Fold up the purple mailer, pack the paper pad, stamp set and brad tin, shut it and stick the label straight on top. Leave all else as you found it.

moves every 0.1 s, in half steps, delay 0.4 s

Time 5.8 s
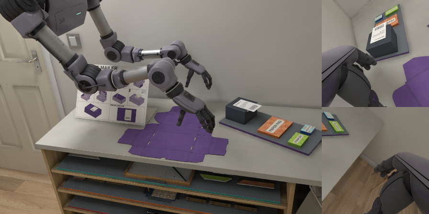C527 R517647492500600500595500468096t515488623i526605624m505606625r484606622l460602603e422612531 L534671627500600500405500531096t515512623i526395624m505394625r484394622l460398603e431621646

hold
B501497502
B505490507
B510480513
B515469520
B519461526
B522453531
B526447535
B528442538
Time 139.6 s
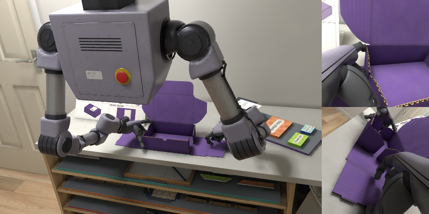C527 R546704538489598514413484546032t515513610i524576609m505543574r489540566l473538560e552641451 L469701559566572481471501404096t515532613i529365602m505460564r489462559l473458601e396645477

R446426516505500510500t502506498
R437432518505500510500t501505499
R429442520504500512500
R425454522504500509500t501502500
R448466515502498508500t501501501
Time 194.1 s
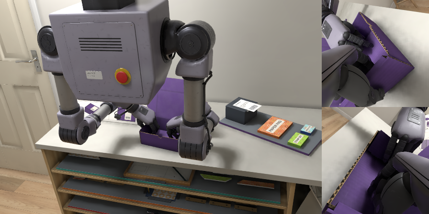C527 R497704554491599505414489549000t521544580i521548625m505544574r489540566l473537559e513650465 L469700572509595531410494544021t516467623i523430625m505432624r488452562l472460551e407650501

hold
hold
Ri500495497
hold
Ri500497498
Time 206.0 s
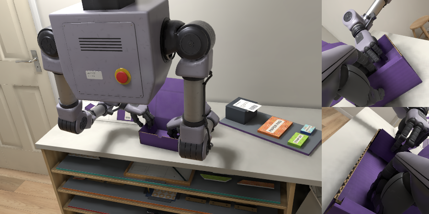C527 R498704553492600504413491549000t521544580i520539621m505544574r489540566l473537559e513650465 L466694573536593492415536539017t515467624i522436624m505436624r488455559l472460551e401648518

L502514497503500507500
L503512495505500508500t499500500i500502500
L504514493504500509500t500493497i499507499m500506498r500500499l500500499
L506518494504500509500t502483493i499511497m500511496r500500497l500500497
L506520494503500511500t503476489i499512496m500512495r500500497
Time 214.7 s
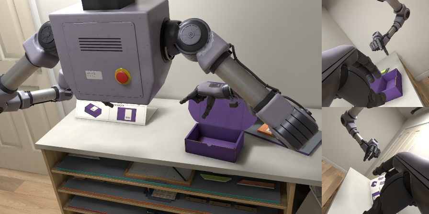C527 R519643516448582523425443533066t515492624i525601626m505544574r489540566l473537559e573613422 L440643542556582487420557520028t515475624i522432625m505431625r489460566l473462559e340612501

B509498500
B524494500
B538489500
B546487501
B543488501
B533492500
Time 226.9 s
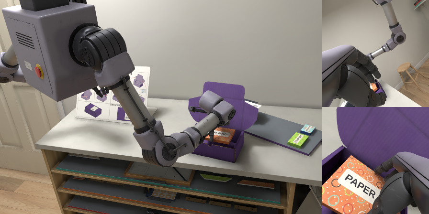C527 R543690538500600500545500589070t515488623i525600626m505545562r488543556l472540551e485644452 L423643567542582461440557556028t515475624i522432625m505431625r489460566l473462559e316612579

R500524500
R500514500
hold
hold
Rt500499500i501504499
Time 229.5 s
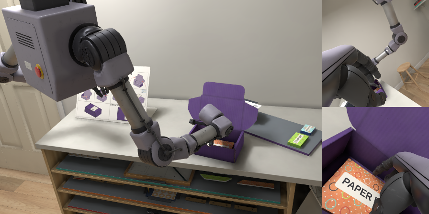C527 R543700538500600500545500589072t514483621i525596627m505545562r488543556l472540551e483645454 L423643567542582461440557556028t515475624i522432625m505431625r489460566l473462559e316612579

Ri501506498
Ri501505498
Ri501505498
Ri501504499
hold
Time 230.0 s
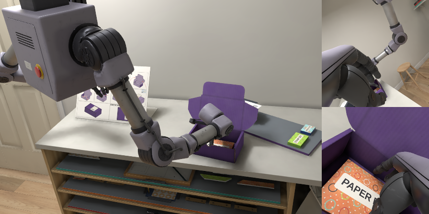C527 R543700538500600500545500589076t514483621i526602625m505545562r488543556l472540551e483644454 L423643567542582461440557556028t515475624i522432625m505431625r489460566l473462559e316612579

Rt501505502i500499500m500499505r500498505l500498504
R500492500t501508503i500496501m500499512r500498510l501497509
R500480500t500511503i499492501
R500456500t500511501i499491500
R500432500t500506500i500496499r500500501
R501424482500496500500t500504500i500497500
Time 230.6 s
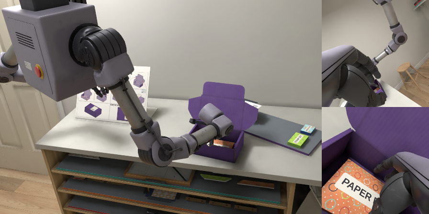C527 R543699538500600500545500589072t515486622i526603625m505544566r488541559l473539553e483644454 L423643567542582461440557556028t515475624i522432625m505431625r489460566l473462559e316612579

R504432458499488502500t500502500i500497500
R507454427499480502500t501519501i499481500m500500498r500500498l500501498
R510472403499472502500t500502500i500499500m500499500r500499500l500501500
R511482390499470502500t500499500i501504500m500500501r500500501
R514480389499470502500m500500501r500500501l500500501
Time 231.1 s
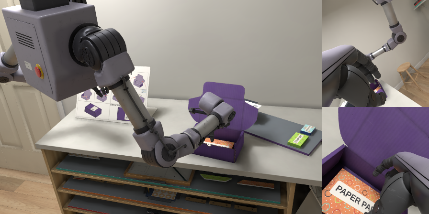C527 R543683534500600500542500591054t515499624i525592626m505544574r489540566l473537560e488641447 L423643568542582461440557556028t515475624i522432625m505431625r489460566l473462559e316612579

R519468397500472500500
R523458401502474501500i500501500
R518466429502480501500
R509486470
hold
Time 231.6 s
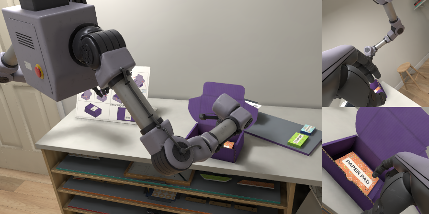C527 R546677510500600499520501598049t515503625i524590626m505543574r489540566l473538560e495629425 L423643567542582461440558556028t515475624i522432625m505431625r489460566l473462559e316612579

hold
hold
hold
B500499501
B503494505
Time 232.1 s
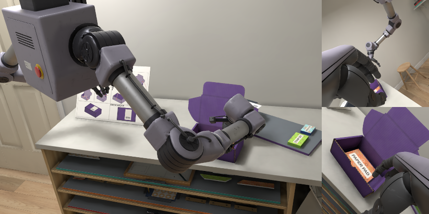C527 R548671498500600500508500600050t515502625i524591626m505543574r489540566l473538560e501616412 L423643567542582461440557556028t515475624i522432625m505431625r489460566l473462559e316612579

B507486511
B511476518
B515468525
B519460531
B523454537
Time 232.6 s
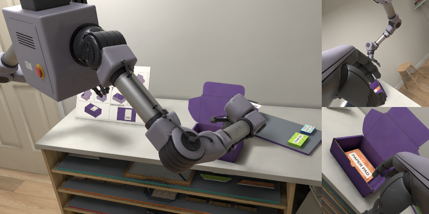C527 R551672499500600500507500600050t515502625i524591626m505543574r489540566l473538560e505616413 L424643567543582462439557555028t515475624i522432625m505431625r489460566l473462559e317612577

B527447542
B529443545
B530441547
B532437551
B532437551
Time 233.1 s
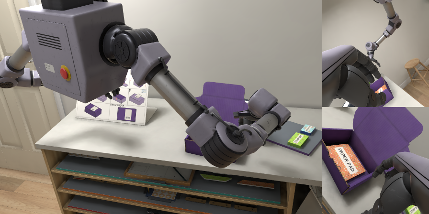C527 R573672508500600500495500600050t515502625i524591626m505543574r489540566l473538560e537616417 L439643560547582467433557547028t515475624i522432625m505431625r489460566l473462559e331612557

B531439549
B530441547
B528444545
B526448541
B523454537
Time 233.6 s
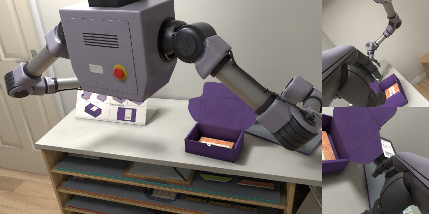C527 R603671526500600500477500597050t515502625i524591626m505543574r489540566l473538560e584616430 L463643553552582476426557534028t515475624i522432625m505431625r489460566l473462559e357612530

B519461532
B516468526
B511477518
B506486511
hold
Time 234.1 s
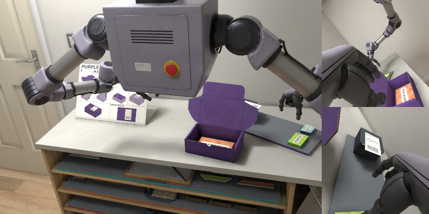C527 R625671545500600500463500593050t515502625i524591626m505543574r489540566l473538560e620616447 L482643550555582484421557523028t515475624i522432625m505431625r489460566l473462559e380612513

hold
hold
hold
hold
hold
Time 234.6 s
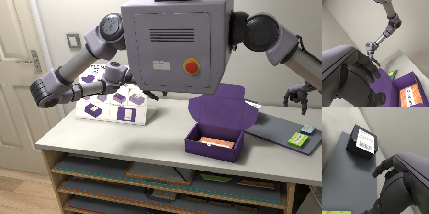C527 R630671550500600500460500591050t515502625i524591626m505543574r489540566l473538560e629616452 L486643550556582486421557520028t515475624i522432625m505431625r489460566l473462559e387612509

R503502495500496500500
R519512460496478500500
R540520423494456499500
R556520405500446500500
R554510416505448503500
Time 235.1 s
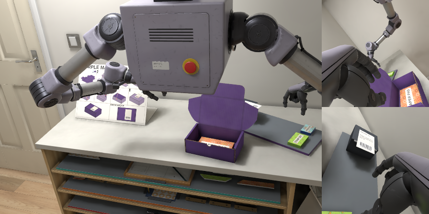C527 R629671550500600500459500591050t515502625i524591626m505543574r489540566l473538560e629616451 L486643550556582486421557520028t515475624i522432625m505431625r489460566l473462559e386612509

R534504448503468502500
R513502482502488501500
R500500500
hold
R497504501
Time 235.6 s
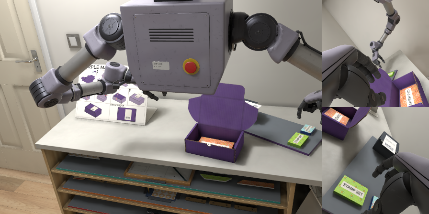C527 R641675530500600500427500568050t515502625i524591626m505543574r489540566l473538560e633607446 L487643550556582486421558520028t515475624i522432625m505431625r489460566l473462559e387612509

R482530510498500499500
R465558519
R455572524
R460570520
R473564514
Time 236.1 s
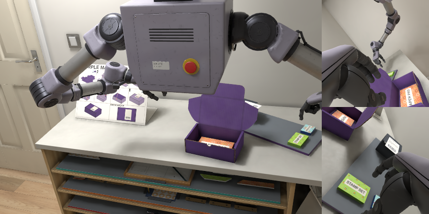C527 R640677531500600500426500568050t515502625i524591626m505543574r489540566l473538560e632609447 L487643550556582486421557520028t515475624i522432625m505431625r489460566l473462559e387612509

R482560510
R492552505
R497544501
R500526500
hold
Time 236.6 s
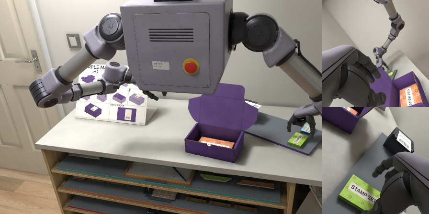C527 R631695535500600500426500568050t515502625i524591626m505543574r489540566l473538560e621625453 L486643550556582486420557520028t515475624i522432625m505431625r489460566l473462559e387612509

hold
Rt500503500i500496500
Rt500509500i499490500m500500497r500500497l500500498
Rt500510500i499489500
Rt501516499i499484499m500500497r500500497l500500497
Rt501517498i499483498m500500497r500500497
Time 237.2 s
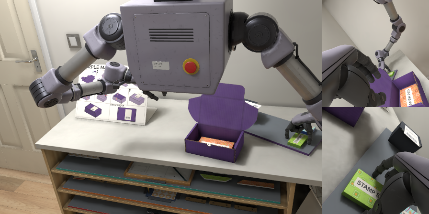C527 R631701535500600500426500568050t515502625i524591626m505543574r489540566l473538560e618628455 L486643550556582486421557520028t515475624i522432625m505431625r489460566l473462559e387612509

Rt501518497i499484497m500500497r500500497l500500498
Ri499483497m500500497r500500497l500500498
Rt502517498m500500497r500501497l500500498
Ri499483497m500500497l500500498
Rm500500497r500501498l500501498
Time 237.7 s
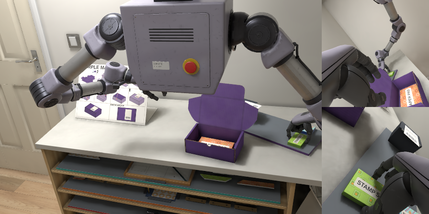C527 R631701535500600500426500568032t515514625i523579626m505544570r489540562l473538556e618628455 L486643550556582486421557520028t515475624i522432625m505431625r489460566l473462559e387612509

hold
Rm500501498r500501498l500501498
hold
hold
R500498500m500501499r500501499l500501499
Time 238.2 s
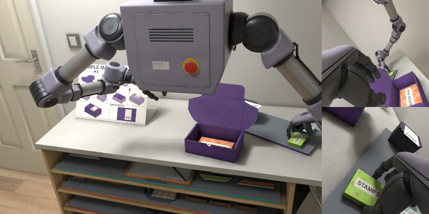C527 R631701535500600500426500568032t514514624i523578626m505544564r488542557l473539552e618628455 L486643550556582486421557520028t515475624i522432625m505431625r489460566l473462559e387612509

R500476500
R497450498501500498500
R484426488497500493500
R461416476491502488500
R429428466490502485500
R403446460495500485500t504517498
R389456458
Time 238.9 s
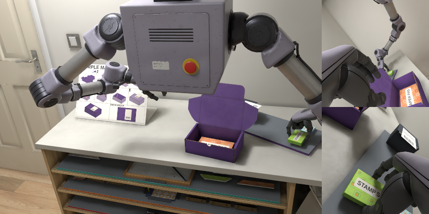C527 R630694535501600500427501568033t514514624i523578626m505545563r488543555l472540551e622623450 L486643550556582486421557520028t515475624i522432625m505431625r489460566l473462559e387612509

R387458459501498498500
R389460463503496502500
R391464464504496505500
R387466462506494509500
R393474468506492509500
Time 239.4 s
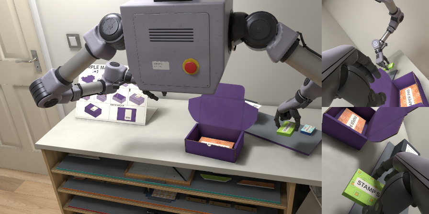C527 R609678525513599495428513568033t515514625i523578626m505546563r488543555l472540551e630605437 L486643550556582486421557520028t515475624i522432625m505431625r489460566l473462559e387612509

R411502493505492503500
R433532522504492498500
R437544541501488498500
R432542554496484502500
R418534565494478510500
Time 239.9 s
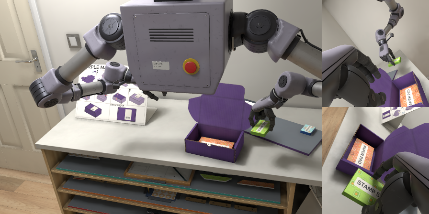C527 R583670516510600500424507565033t515514625i523578626m505546563r488543555l472540551e628603431 L487643550556582486421557520028t515475624i522432625m505431625r489460566l473462559e387612509

R403518570495474516500
R412502559497476517500
R450496533498486511500
R485496510
hold
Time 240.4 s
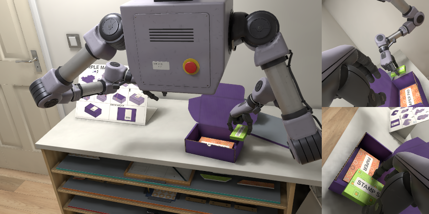C527 R561680529506600501415505553033t515514625i523578626m505546563r488543555l472540551e577643443 L486643550556582486420557520028t515475624i522432625m505431625r489460566l473462559e387612509

hold
R500528500
R500556500
R499568497
R500562500
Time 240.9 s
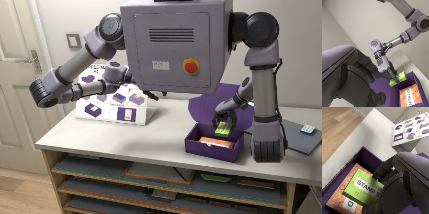C527 R551679534500600500411500545033t515514625i523578626m505546563r488543555l472540551e568647450 L486643550556582486421557520028t515475624i522432625m505431625r489460566l473462559e387612509

R500558500
R500546500
R501536498
R501522498
R500510500500502500500
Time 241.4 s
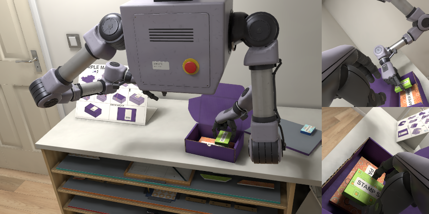C527 R551693534500600500411500545033t515514625i523578626m505546563r488543555l472540551e565646449 L486643550556582486421557520028t515475624i522432625m505431625r489460566l473462559e387612509

hold
R500502500
hold
Rt502513498i499487498
Rt501504500i500496500
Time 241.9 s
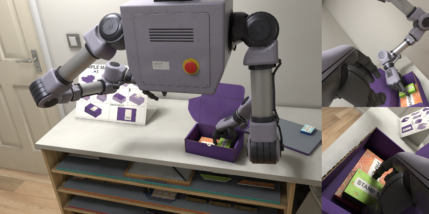C527 R551700534500600500411500546033t515514625i523578626m505546563r488543555l472540551e565646449 L486643550556582486421557520028t515475624i522432625m505431625r489460566l473462559e387612509

Rt500499500i500501500
hold
Ri500501500
Rt500499500i500501500
Rt500498500i500504500
R500502500t500494500i501508500m500499503r500499503l500499502
Ri501509500m500498507r500497506l500499504
Rt500497500i501508500m500498507r500498507l500499504
Rm500499507r500499506l500499505
Rt500501500i500503500r500500504l500499504
R500498500m500500503r500500503l500499503
